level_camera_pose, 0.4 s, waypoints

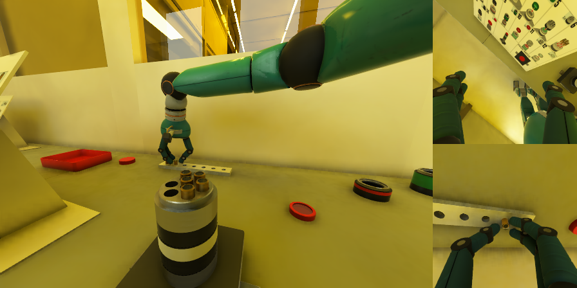R -138 159 474, -12 95 28, -99 -13 -1, 15, tips 0 -17 146, 12 16 147, -12 15 147. L -404 -116 8, -10 97 22, 92 0 40, 126, tips 0 75 145, 12 -74 147, -12 -74 147. Base. Camera 192, 0 22 98, 100 0 0
R466540368488595528401487499015t500500500i500500500m500500500 L399471252490597522592500540126t500500500i500500500m500500500 B500500500

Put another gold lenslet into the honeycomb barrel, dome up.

R466540368488595528401487499000t500508500i500492500m500492500
